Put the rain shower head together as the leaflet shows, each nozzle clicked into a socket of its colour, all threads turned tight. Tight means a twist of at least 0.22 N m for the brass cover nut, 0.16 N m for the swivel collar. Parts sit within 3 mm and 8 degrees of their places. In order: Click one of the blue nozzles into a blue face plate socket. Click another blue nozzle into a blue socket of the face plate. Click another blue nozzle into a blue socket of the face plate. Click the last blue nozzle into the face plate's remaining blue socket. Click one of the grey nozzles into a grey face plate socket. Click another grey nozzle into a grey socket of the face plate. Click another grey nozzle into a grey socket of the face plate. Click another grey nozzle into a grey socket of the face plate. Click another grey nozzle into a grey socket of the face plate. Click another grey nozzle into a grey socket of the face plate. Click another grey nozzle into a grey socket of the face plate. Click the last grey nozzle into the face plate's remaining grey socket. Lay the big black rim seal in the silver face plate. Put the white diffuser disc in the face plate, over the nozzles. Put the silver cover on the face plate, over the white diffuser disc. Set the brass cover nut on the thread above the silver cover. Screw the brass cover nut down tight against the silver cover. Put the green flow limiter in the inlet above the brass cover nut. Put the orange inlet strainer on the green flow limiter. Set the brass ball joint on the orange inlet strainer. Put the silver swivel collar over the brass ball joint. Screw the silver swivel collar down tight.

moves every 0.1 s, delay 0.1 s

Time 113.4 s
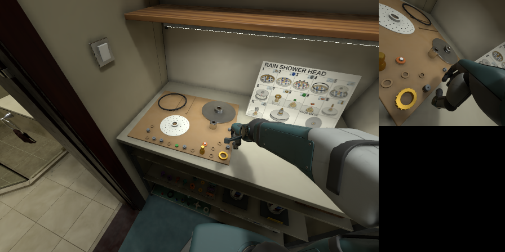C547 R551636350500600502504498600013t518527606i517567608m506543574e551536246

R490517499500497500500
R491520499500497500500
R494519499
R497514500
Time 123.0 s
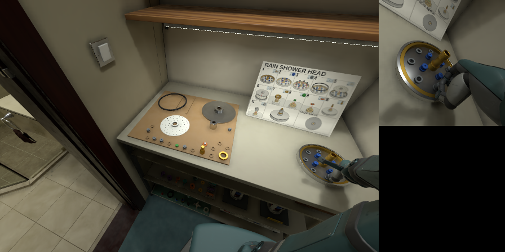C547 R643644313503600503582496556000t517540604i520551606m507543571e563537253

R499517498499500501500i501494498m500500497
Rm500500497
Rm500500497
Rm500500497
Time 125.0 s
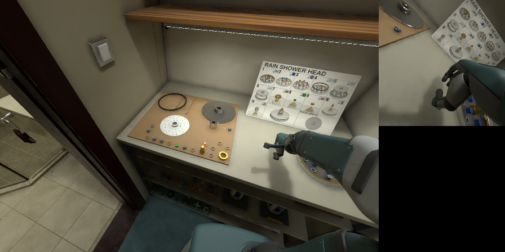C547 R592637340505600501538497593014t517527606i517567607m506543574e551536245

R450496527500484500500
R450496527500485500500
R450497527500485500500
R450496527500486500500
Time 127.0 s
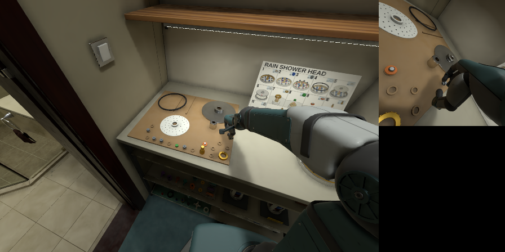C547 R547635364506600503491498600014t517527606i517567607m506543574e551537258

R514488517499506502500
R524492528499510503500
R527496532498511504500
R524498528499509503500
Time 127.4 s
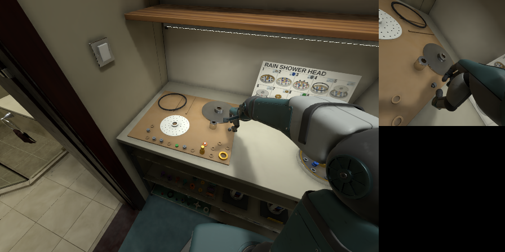C547 R554630372502600500502499600014t517527606i517567607m506543574e552538263

R516504517500506502500
R508509507
R503507501
R501503500
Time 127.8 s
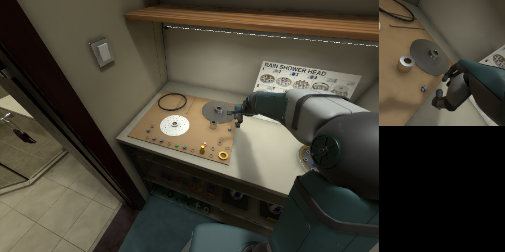C547 R559632379500600499509501600014t517527606i517567607m506543574e553540271

hold
hold
hold
hold
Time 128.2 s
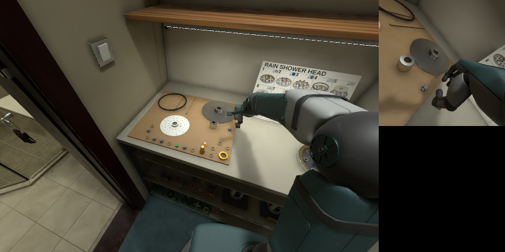C547 R560633379500600500509500600014t517527606i517567607m506543574e553540271

hold
hold
hold
R500494500500499500500t500499500i500501500
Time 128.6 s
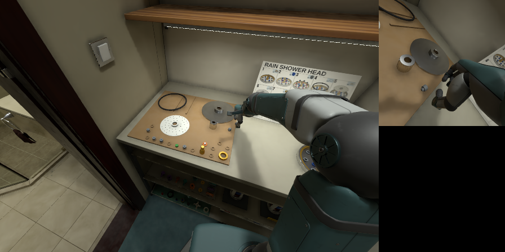C547 R560633379500600500509500600014t517527606i517567607m506543574e553540271

R499489500499498499500
R497493500498493496500
R496502500496489493500
R496507501495487492500
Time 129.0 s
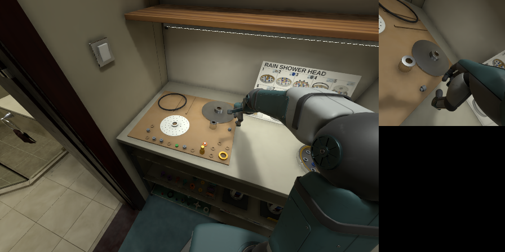C547 R559630379504600498502502600015t517526606i517568607m506543574e553540271

R495507501496486492500
R495506500497486492500
R495507500497486492500
R495507500497485492500
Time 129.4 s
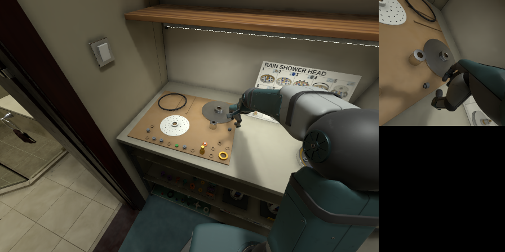C547 R558633379517598494482509598015t517526606i517568607m506543574e553541274

R495507500498485492500
R495506500498486492500
R495507500498486493500
R494507500498486493500
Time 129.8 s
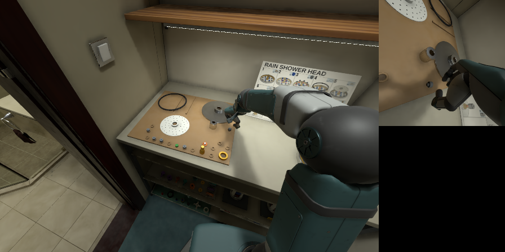C547 R556636379530595496462516591015t517526606i517568607m506543574e552542276

R494507499499485493500
R495507499500486493500
R496506500500488494500
R497504500500491495500
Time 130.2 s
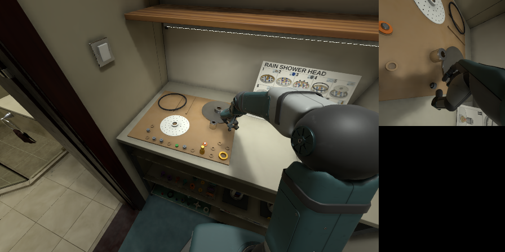C547 R554639379541591502446522581015t517526606i517568607m506543574e551543278

R498503500500494497500
hold
hold
hold
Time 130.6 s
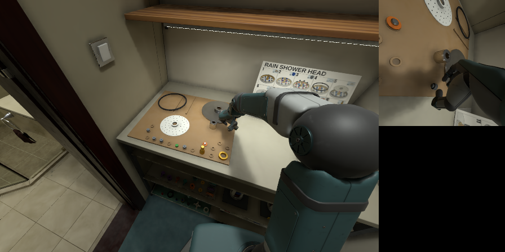C547 R554640379544590506441524577015t517526606i517568607m506543574e551543278

R501506499
R502512500
R503514500
R503512500499501500500
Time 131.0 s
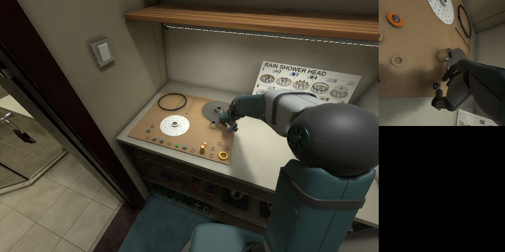C547 R554643379544590505441524577015t517526606i517568607m506543574e551543279

R502506500
R501502500
hold
hold
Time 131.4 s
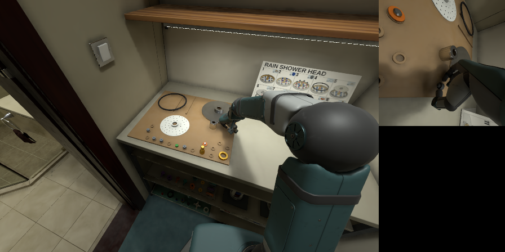C547 R555646379544590504442525578015t517526606i517568607m506543574e551544281

Rt500505500i500495500
hold
hold
Ri501495500
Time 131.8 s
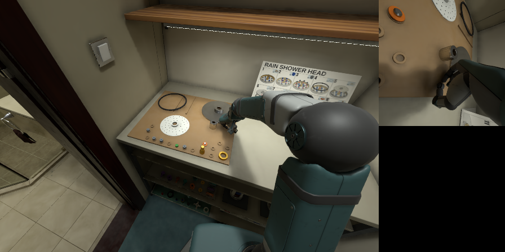C547 R555646379544590504442525578009t517530606i518564607m506543574e551544281

hold
Rt501502500i501495500
Rt500503500i500495500
Rt500499500i499500500
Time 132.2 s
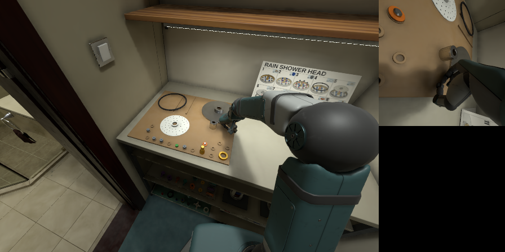C547 R555646379544590504442525578005t518532606i518559608m506543574e551544281

Rt500501499i500498499m500500499
Rm500500497
Rt501503499i501497499
Rm500500497
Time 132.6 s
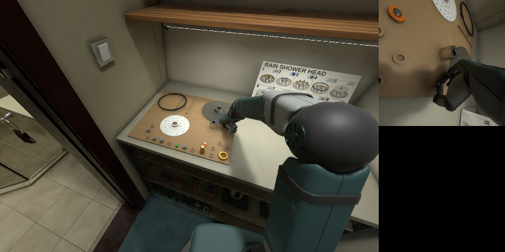C547 R555646379544590504442525578004t518532606i518559608m507543572e551544281

Rm500500497
Rt500502499m500500497
Ri500496498m500500497
R500499500
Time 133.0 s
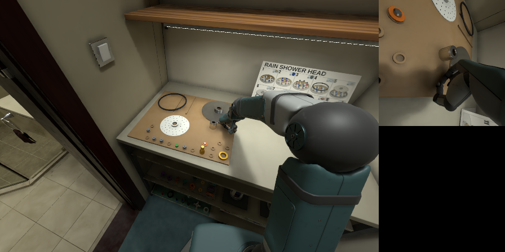C547 R555646379544590504442525578004t518532607i519559608m507543568e551544281

R501494500500501500500
R502489500499503501500
R506491497497508504500
R509496495496514506500
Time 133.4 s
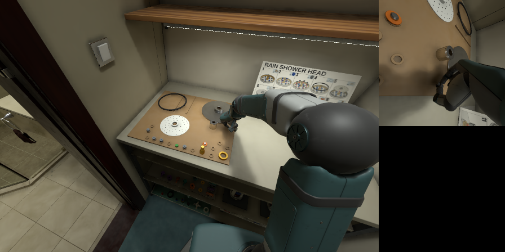C547 R555643379543590502444525579004t518532607i518559608m507543567e551544280

R511499494496516507500
R511500494496517507500
R511500494496518507500
R512500494496518507500
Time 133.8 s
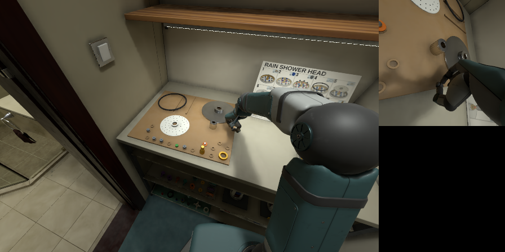C547 R560643375530594485465525590004t518532607i518559608m507543567e553544280

R512500493497517506500
R512500493498517506500
R511500493499518506500t500502499m500501499
R511500494499518506500i500499500
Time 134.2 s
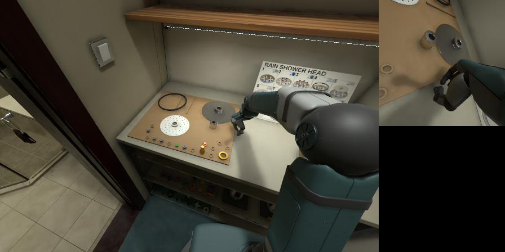C547 R564643372517596477484526595001t518534606i519556606m507543567e554544280

R511500494499517506500t499504501i500497502m500500508
R507500496499511504500
R503500498t500504501i501496501
Rt500504500
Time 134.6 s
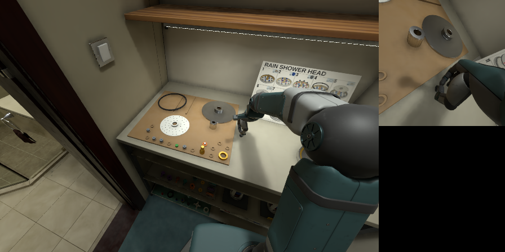C547 R566643370505596473502527596000t517537606i519553608m507543574e556543279

R500500500500500500500t500504500i500498499
Rt500504500
Rt500501499i500497499m500500499
Rt501501498i501497498m500500497
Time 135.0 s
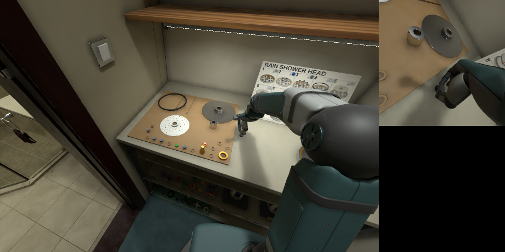C547 R566643370505596473502527596000t517541607i519552608m507544575e556543279

hold
Rm500500497
Rm500500497
R500496500t500501500i500500499m500500498
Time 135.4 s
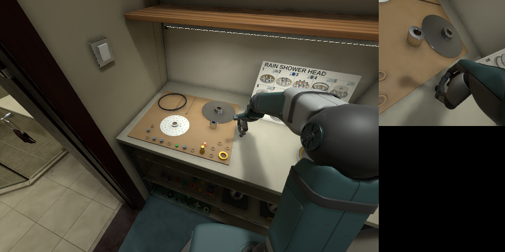C547 R566643370505596473502527596000t518540606i520551608m507544571e556543279

R501490500t500495501i499507500m500500501
R504486499504503500500t499489501i498514501m500500504
R508485498509506501500t500488501i498514500
R510485497512508501500t500491501
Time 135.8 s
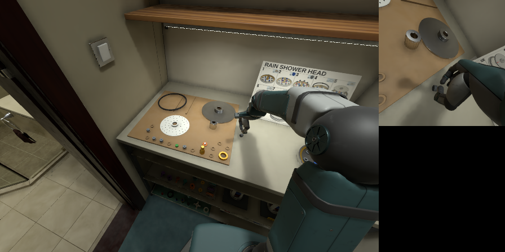C547 R568638370504598479507521598008t517531607i518563608m507544573e556541274

R512486497513509501500t500496500i499504500
R512488498512509501500
R511492498511507501500
R508499499508505501500
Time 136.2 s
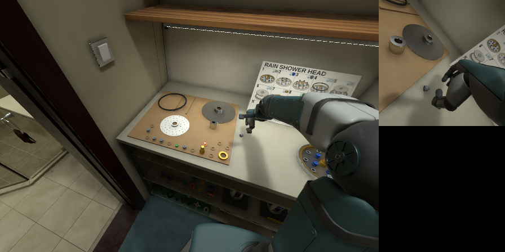C547 R572633370500600495518505598013t517527607i517567608m507544574e555539267

R504506499
R502507500
R501504500500500500500
hold
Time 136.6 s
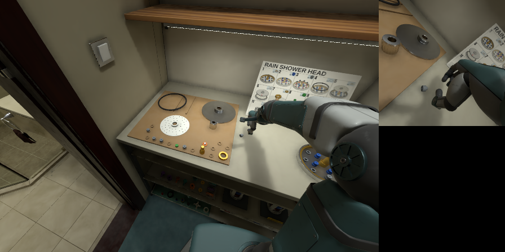C547 R574635370500600500521500598014t517527607i517567608m507544574e555539265

hold
hold
hold
hold
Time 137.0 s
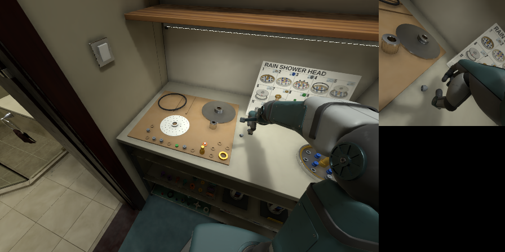C547 R574635370500600500521500598014t517527607i517567608m507544574e555539265

hold
hold
R499494500500499499500t500499500i500501500
R499489500500497498500
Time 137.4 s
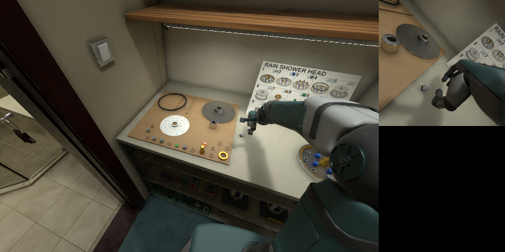C547 R574634370500600500521500598014t517527607i517567608m507544574e555539265

R497494500499492495500
R496503500499488492500
R495507500499486490500
R494507499499485490500
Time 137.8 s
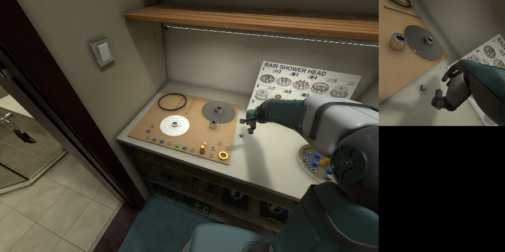C547 R573633370509600500507500600015t517526607i517568608m507544574e555539264

R494507499500485490500
R494507500501485490500
R494507499501485489500
R494507499502485489500
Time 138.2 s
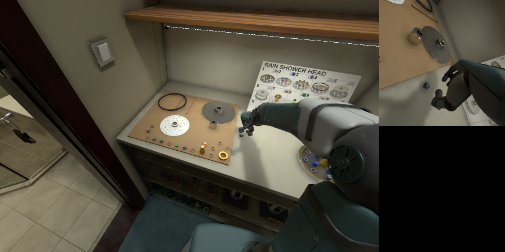C547 R571636370524597504484500599015t517526607i517568608m507544574e554539265

R494507500503486489500
R494508499504486489500
R494508499504486488500
R494507499505486488500
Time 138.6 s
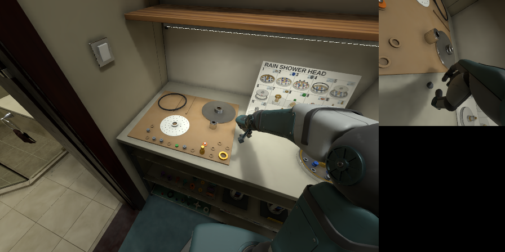C547 R569640370540590517461500592015t517526607i517568608m507544574e553539265

R495507499506487488500
R495506498506489489500
R496505499505492492500
R497503500503495495500
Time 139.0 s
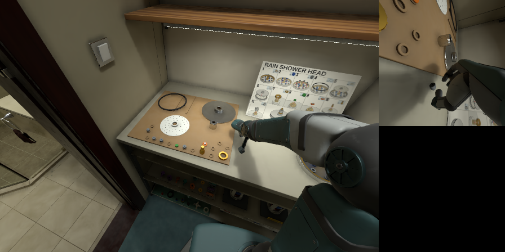C547 R567642370549581531447500585015t517526607i517568608m507544574e553539265

hold
hold
R500500499500500500500
hold
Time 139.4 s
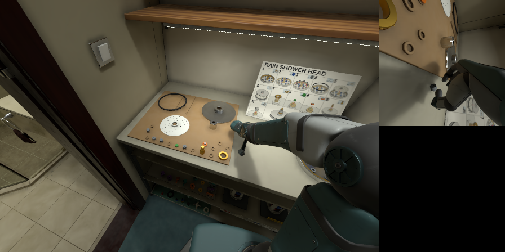C547 R567642370551579534445500583015t517526607i517568608m507544574e553539265

R500501500
R502506501
R504511502500501500500
R504513502
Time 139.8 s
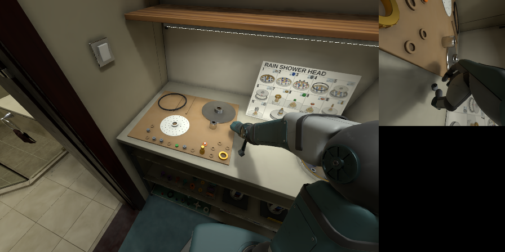C547 R568645370551579533445500584015t517526607i517568608m507544574e553539267

R504512502501501500500
R503507501
hold
R500500500
